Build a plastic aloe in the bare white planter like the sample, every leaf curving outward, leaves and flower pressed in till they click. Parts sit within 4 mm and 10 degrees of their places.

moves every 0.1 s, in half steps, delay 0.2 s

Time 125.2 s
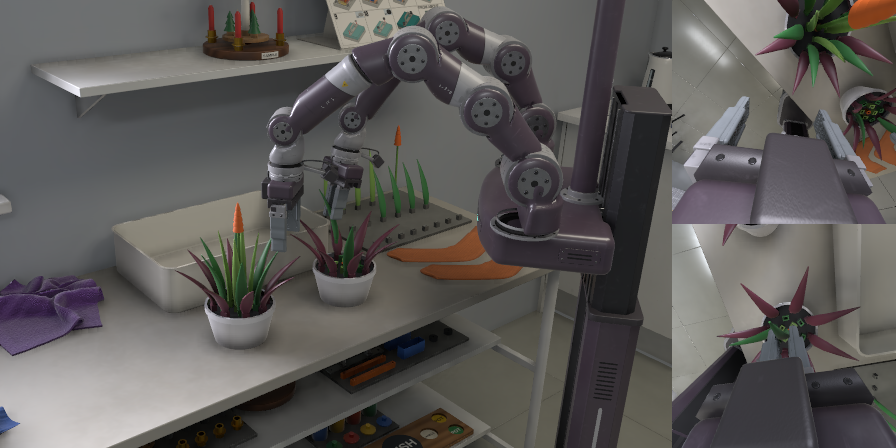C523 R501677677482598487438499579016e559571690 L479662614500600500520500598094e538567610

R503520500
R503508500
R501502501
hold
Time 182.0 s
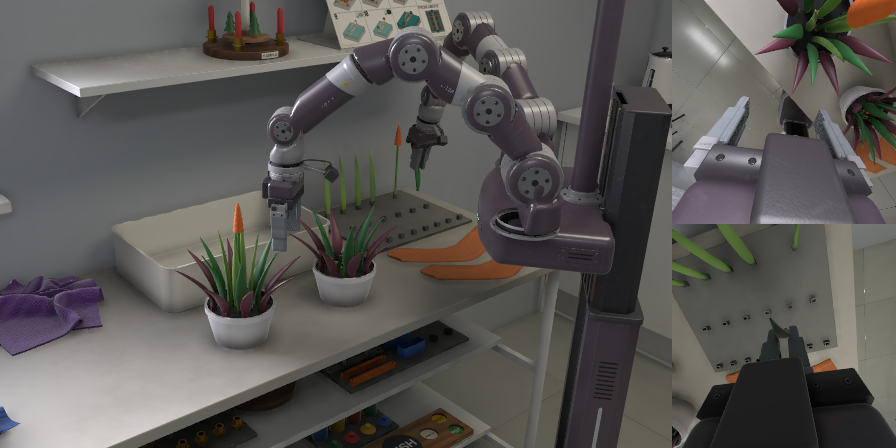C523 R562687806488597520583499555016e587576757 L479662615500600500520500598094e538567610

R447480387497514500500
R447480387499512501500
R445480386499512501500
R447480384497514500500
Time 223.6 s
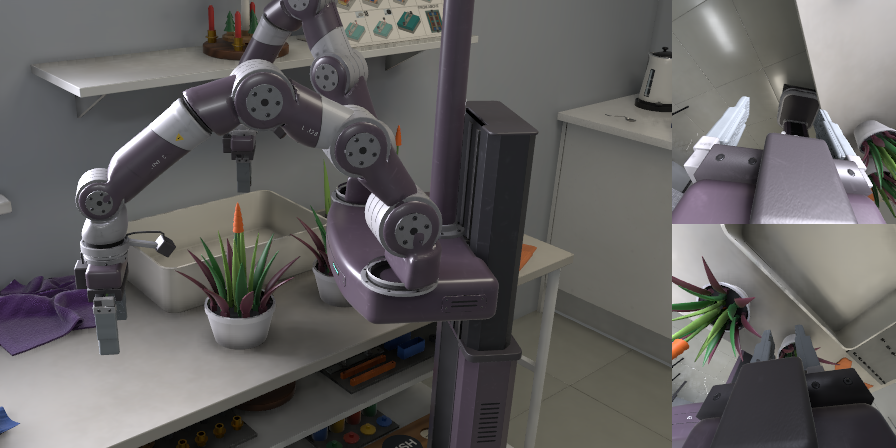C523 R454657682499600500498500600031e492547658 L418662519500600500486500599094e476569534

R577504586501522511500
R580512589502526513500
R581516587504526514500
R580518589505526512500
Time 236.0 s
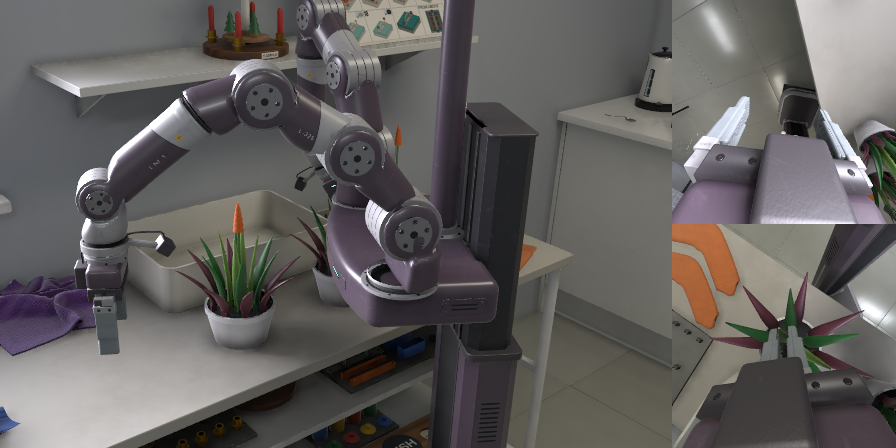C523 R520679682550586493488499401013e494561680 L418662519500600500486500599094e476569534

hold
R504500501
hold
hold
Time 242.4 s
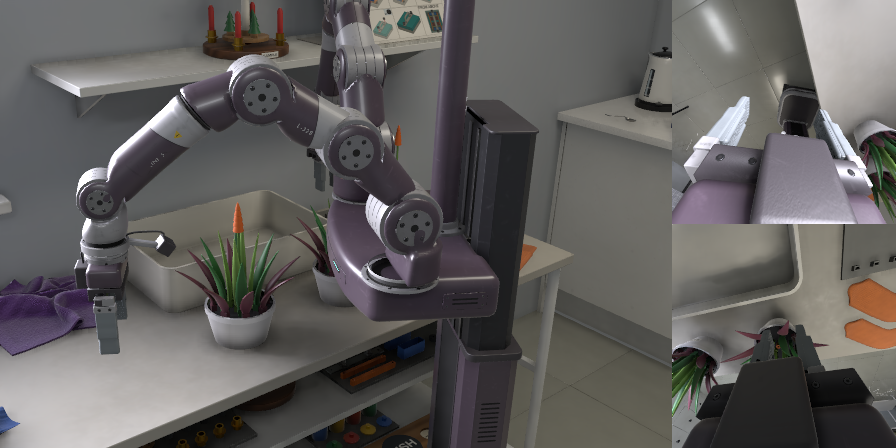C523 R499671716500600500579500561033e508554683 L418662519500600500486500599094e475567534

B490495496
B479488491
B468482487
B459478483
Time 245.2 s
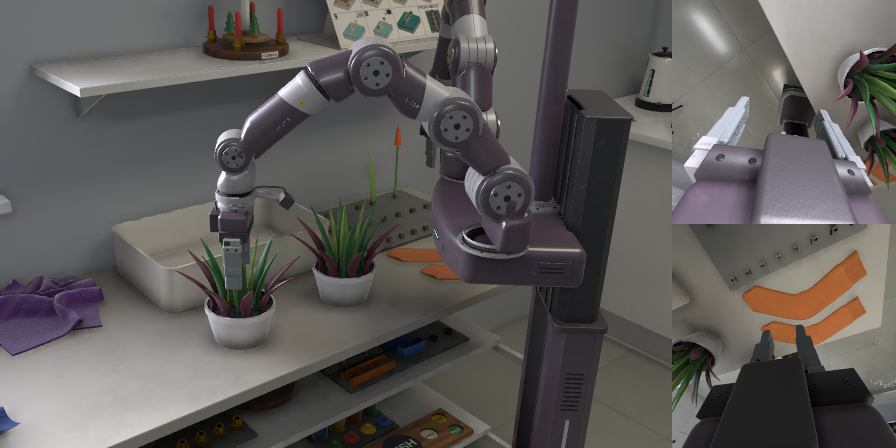C523 R572665757499600501588500548033e575551716 L460662573500600500502500600094e518567579

R474506607518492513500
R469520623524490514500
R463528624526490516500
R456528619526490516500
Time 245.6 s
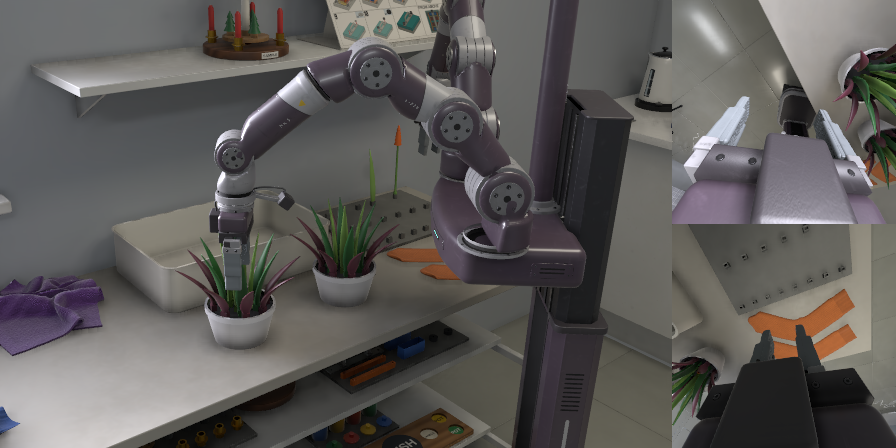C523 R566665778492599513585500552033e575557725 L460662574500600500502500600094e518567579

R450528616526490516500
R443528611526490518500
R439532606526490518500
R441538598522492515500
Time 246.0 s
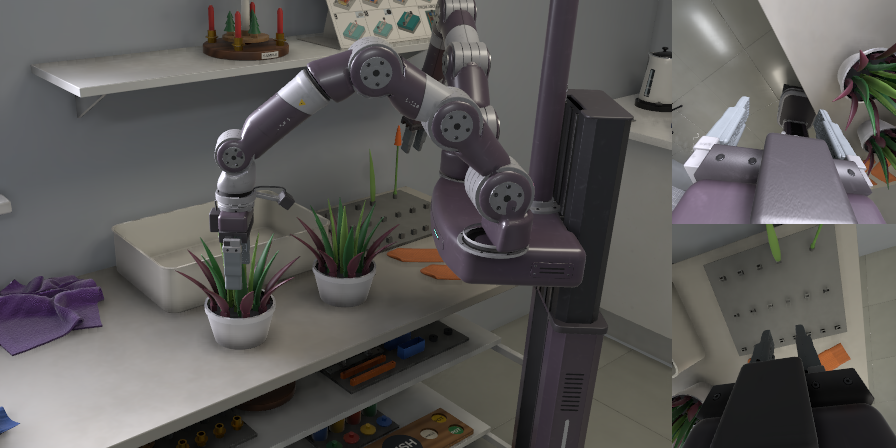C523 R555672804478593529581501559033e572570738 L460662574500600500502500600094e518567579

R447542583518494513500
R461536555513496508500
R479524529
R492510513
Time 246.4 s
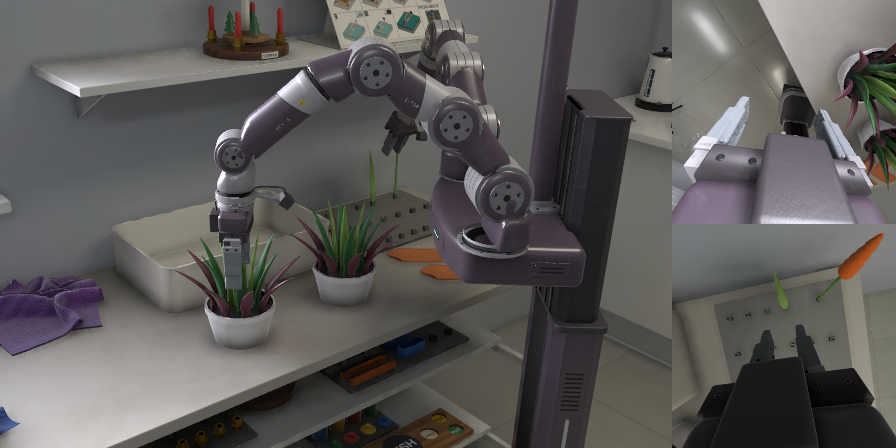C523 R544681822469587538578500563033e569585748 L460662574500600500502500600094e518567579

R497502504
hold
hold
R497506506
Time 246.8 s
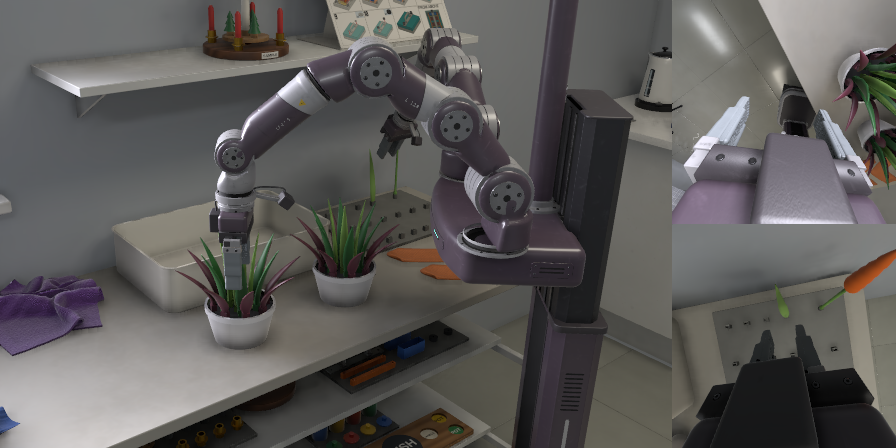C523 R542682824469587539578500563033e568588749 L460662573500600500502500600094e518567579

R490516515
R480532527
R470542538
R466546539
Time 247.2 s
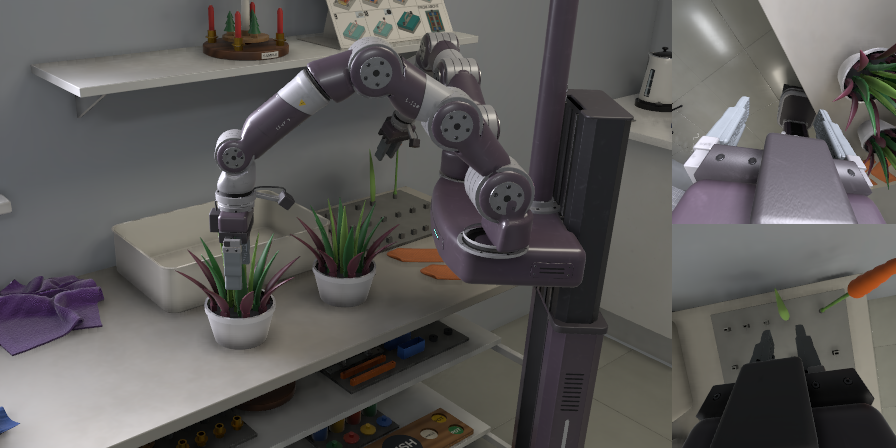C523 R539686828469587539578500563033e566594752 L460662573500600500502500600094e518567579

R470542536
R480530525
R490514513
R497502504
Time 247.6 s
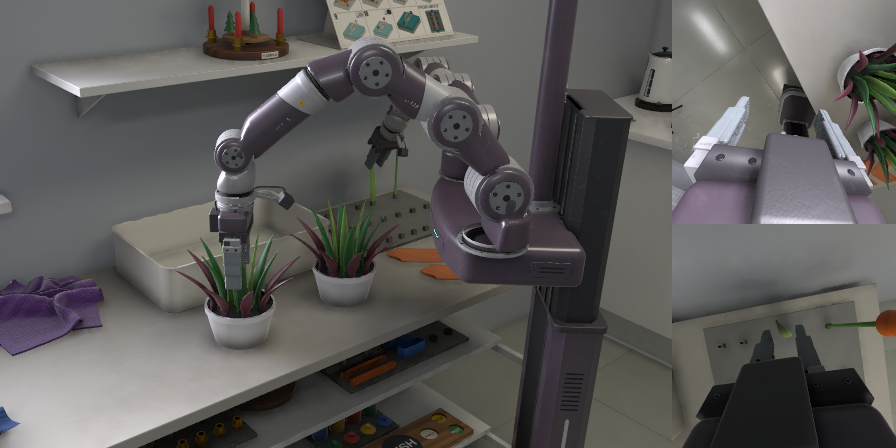C523 R533696836469587538578500563033e563610755 L460662574500600500502500600094e518567579

R500498500
hold
R502498498500500502467
hold
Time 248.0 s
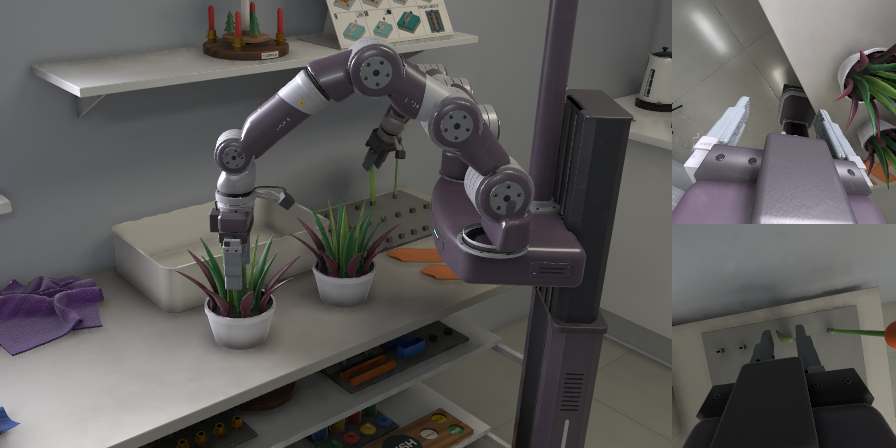C523 R532696837469587539578500563033e562612755 L460662573500600500502500600094e518567579

hold
hold
hold
R501494496502500500500
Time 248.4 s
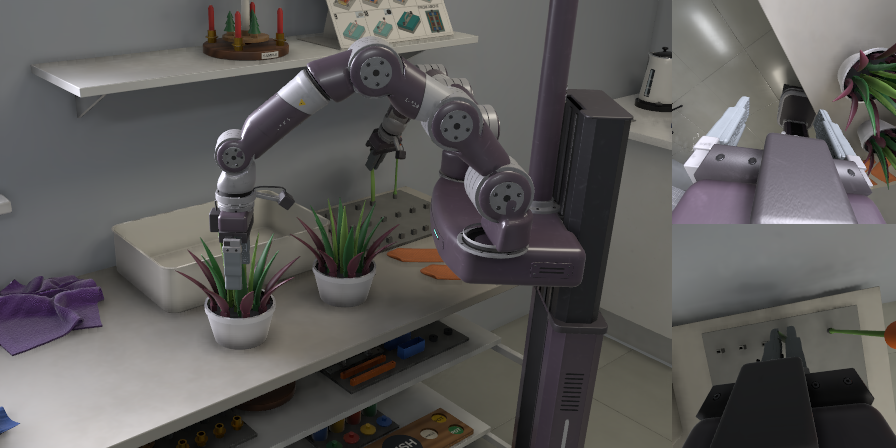C523 R532697837468587539578500563010e562612756 L460662574500600500502500600094e518567579

R503490494504500503500
R505482495
R505472497
R502466498
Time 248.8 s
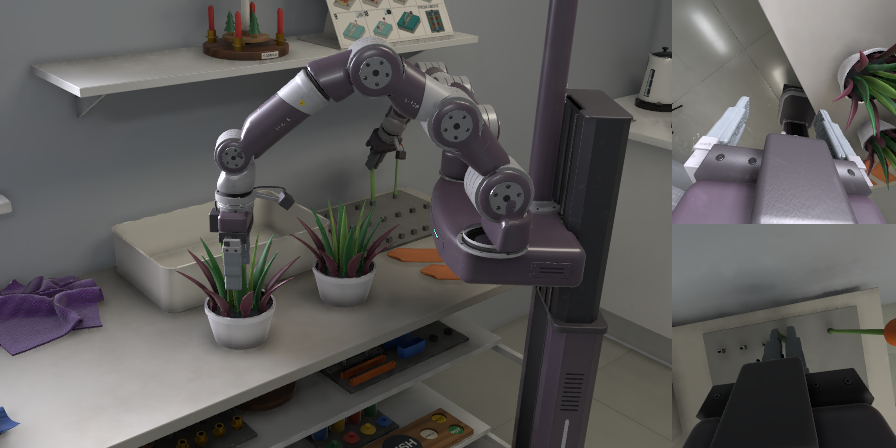C523 R532695836467586540578500563010e563609755 L460662574500600500502500600094e518567579

R500464498
R500470498
R502478498
R502488498
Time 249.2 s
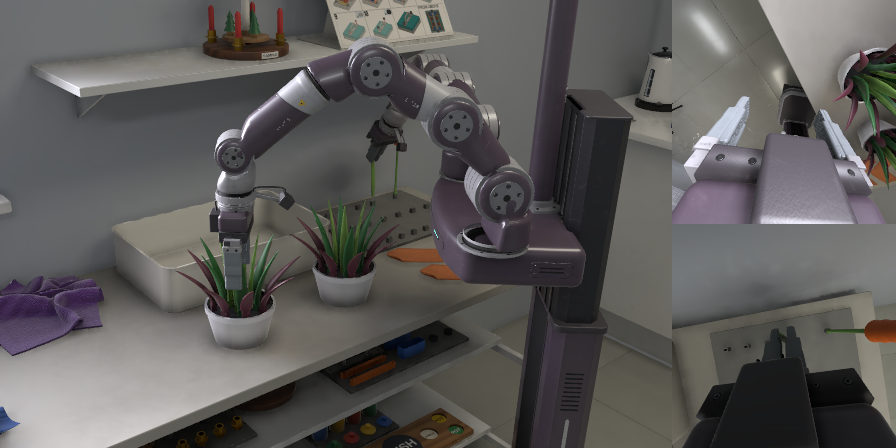C523 R532688836467586540578500563010e563604754 L460662574500600500502500600094e518567579

R502494498
hold
hold
hold
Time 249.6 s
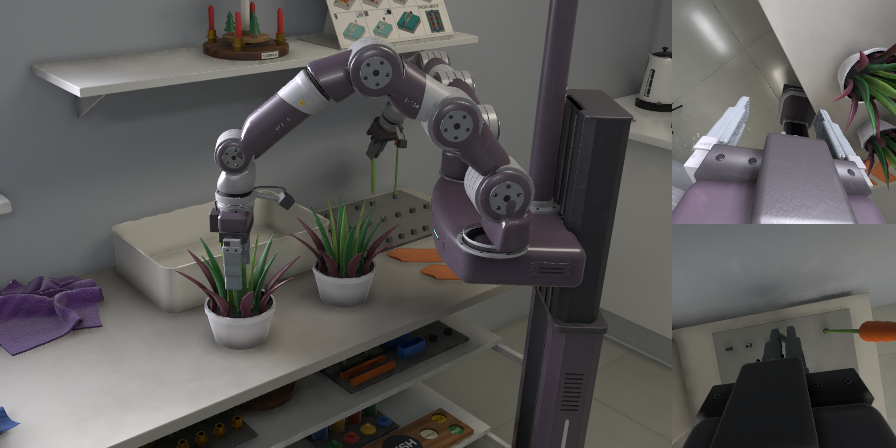C523 R533687836467586540578500563010e563603754 L460662574500600500502500600094e518567579

hold
R503496496
hold
hold
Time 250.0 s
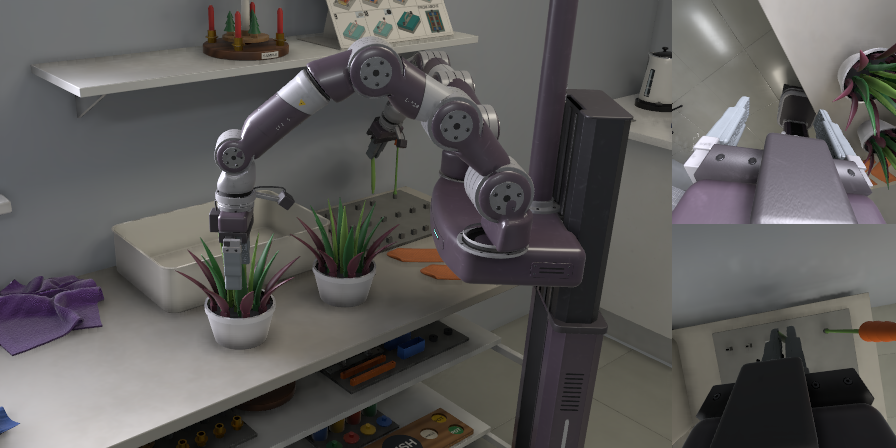C523 R532687836467586540578500563010e563603754 L460662574500600500502500600094e518567579

hold
R503490492
R509484483
R522486459500502500500
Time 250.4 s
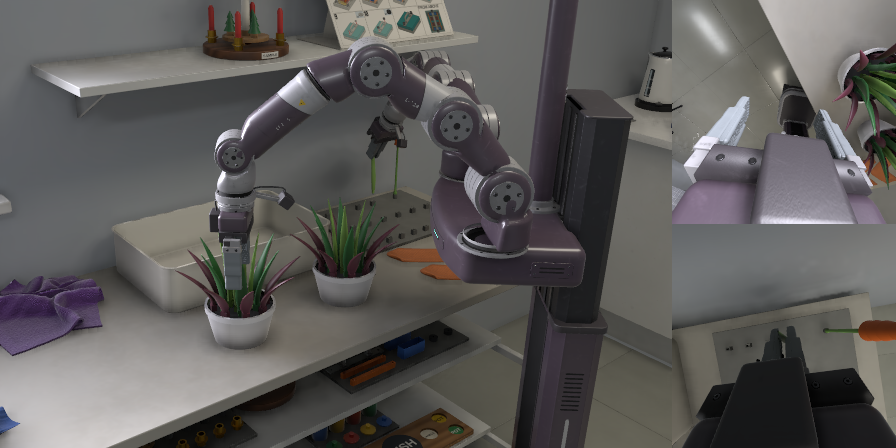C523 R533686836467586540578500563010e563602754 L460662574500600500502500600094e518567579

R535490430498504500500
R547492406492508497500
R557498391484512496500
R564504388473518492500
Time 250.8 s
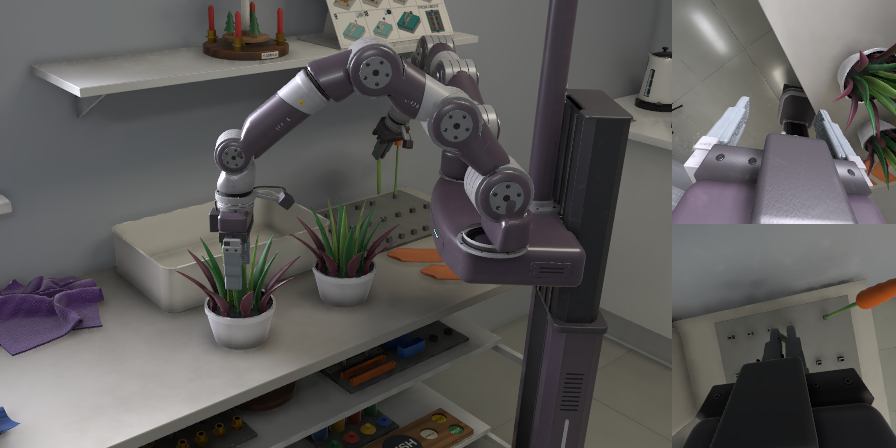C523 R539684822469586540580501560010e566588749 L460662574500600500502500600094e518567579

R564508388463522488500
R557510391461522488500
R548506396465522489500
R534498394472520488500
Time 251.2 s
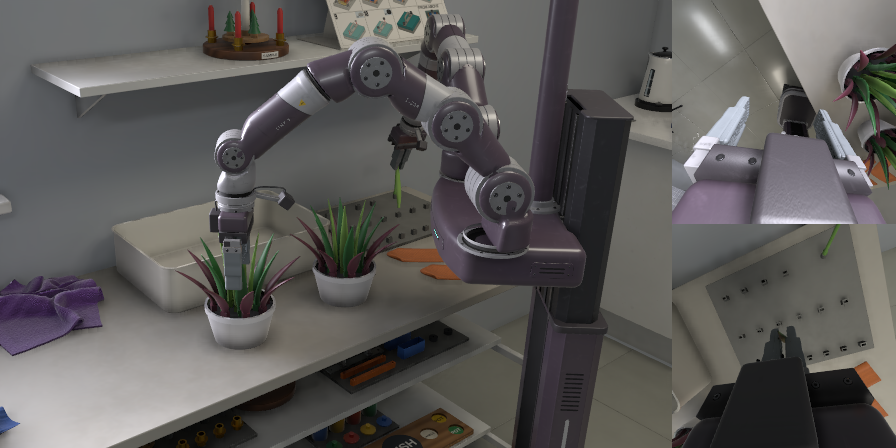C523 R550685801479594526587506548010e568579744 L460662574500600500502500600094e518567579

R521490390476518484500
R503482387484516483500
R487474389490516484500
R472464391498514484500
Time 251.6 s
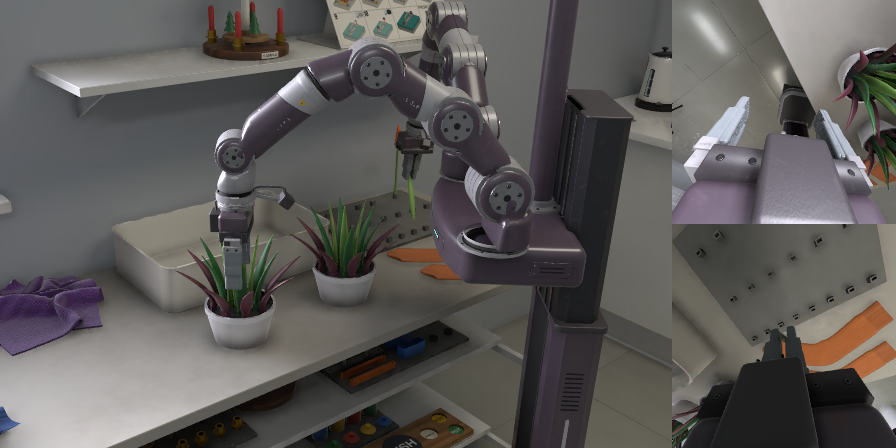C523 R556684775492599510595504532010e567568735 L460662574500600500502500600094e518567579

R462458393504512484500
R453454396510512485500
R450452401516512488500
R450450403520510491500e475464397
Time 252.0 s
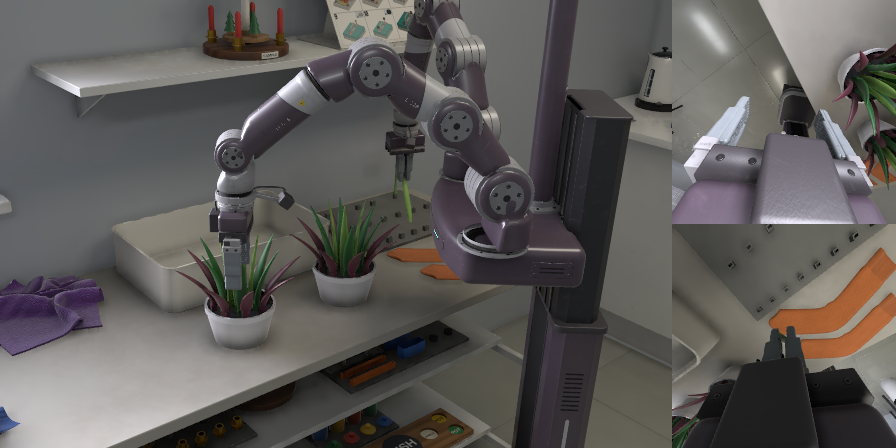C523 R548676753505599513597492522009e558557718 L460662574500600500502500600094e518567579

R450450405523510493500
R447448407525512498500
R447448409526512504500
R449448407525514508500
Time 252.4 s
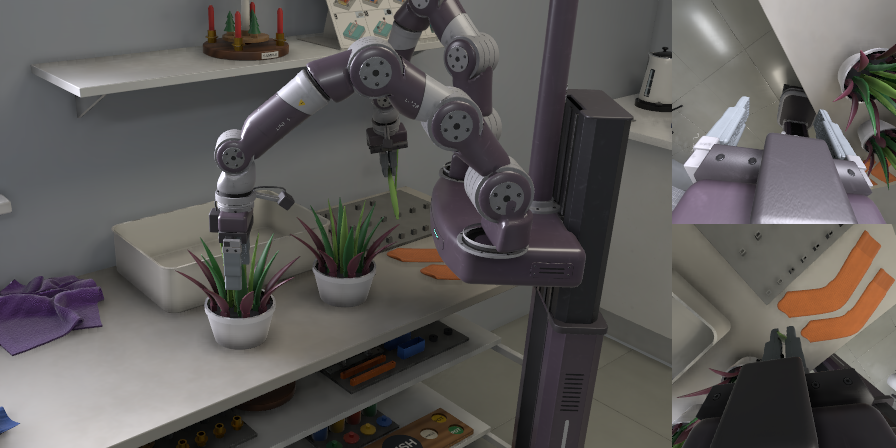C523 R536665732513594531598483512009e556550695 L460662573500600500502500600094e518567579

R450448405524516512500
R450450403520516517500e506484448 Le500502500
R446456403515516519500
R441470408510516516500
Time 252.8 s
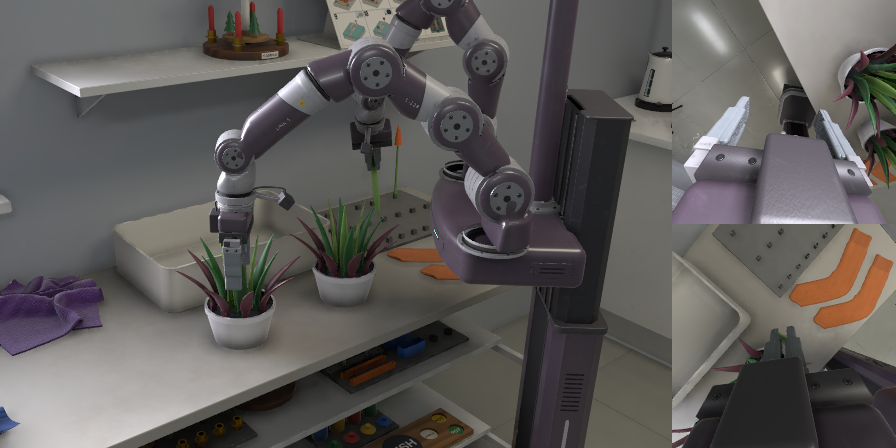C523 R525654712509588547600491498010e559547680 L460662573500600500502500600094e518567579

R440486414506512513500
R453516438503508507500
R469544463499504504500
R484570483
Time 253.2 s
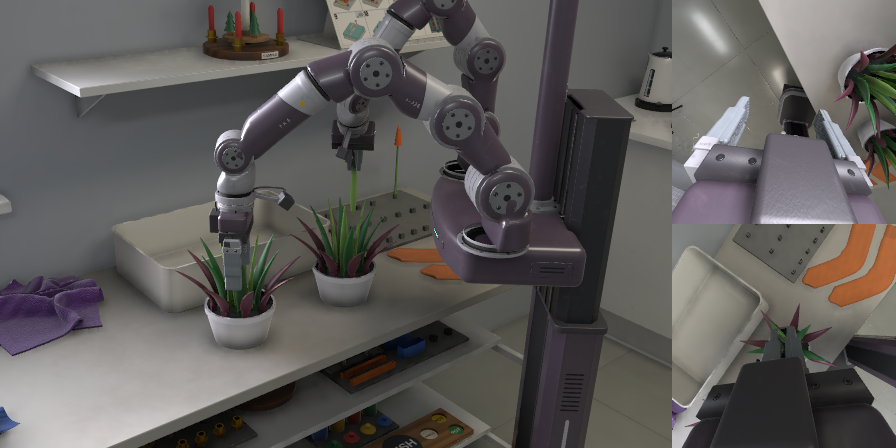C523 R513651695507585552599499489010e552549672 L460662573500600500502500600094e518567579

R495582495
R500566498
R502542498
R502520500
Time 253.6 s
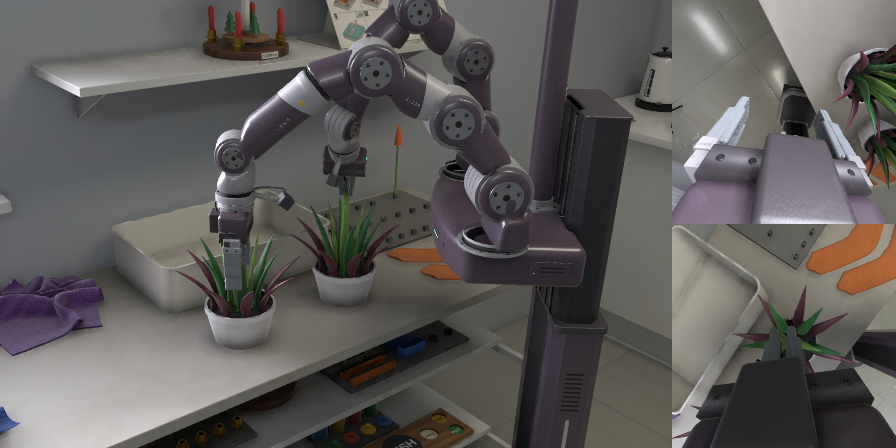C523 R511665693507585552599499488011e542555670 L460662573500600500502500600094e518567579

R502508500
hold
hold
hold
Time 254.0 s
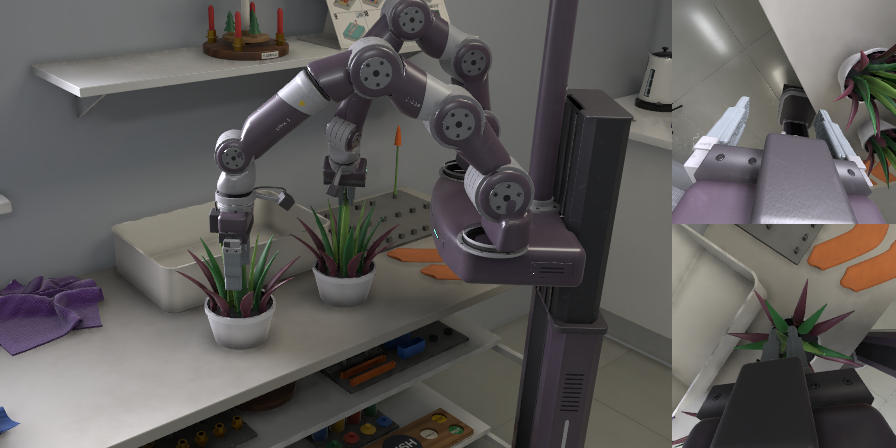C523 R511670693506586551599500488013e538559669 L460662573500600500502500600094e518567579

hold
hold
R501498504
hold
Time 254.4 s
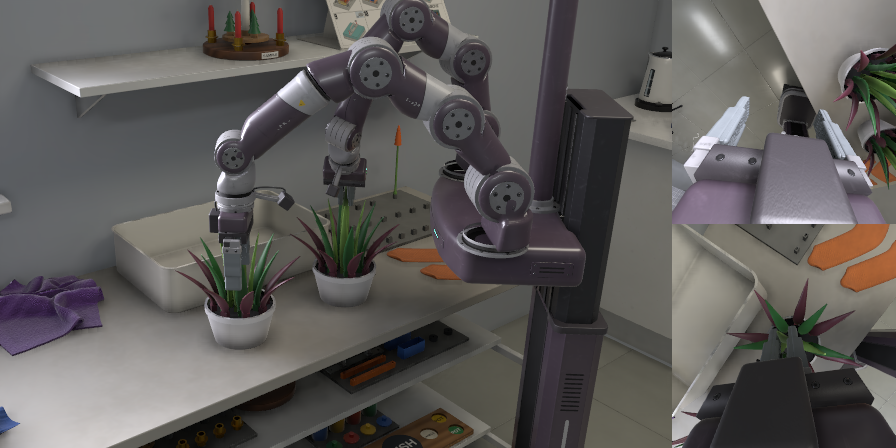C523 R511670693506586551599500488013e538559669 L460662573500600500502500600094e518567579

R502500502
hold
hold
R506508503
